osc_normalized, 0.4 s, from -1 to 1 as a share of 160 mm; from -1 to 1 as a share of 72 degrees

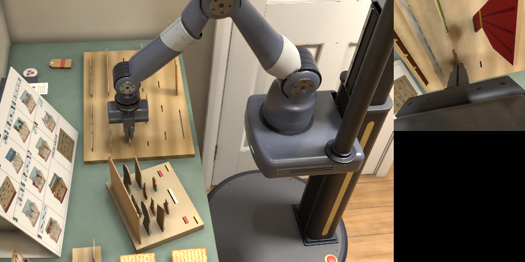R 529 0 46, 0 -1 -100, -100 0 0, 2. Base. Camera 561 1105 1283, -14 -66 -74, -99 14 6

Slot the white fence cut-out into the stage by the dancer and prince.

[-0.105, 0.158, 0.277, 0.002, 0.000, -0.190, 1.00, 0.000, 0.000, 0.000]
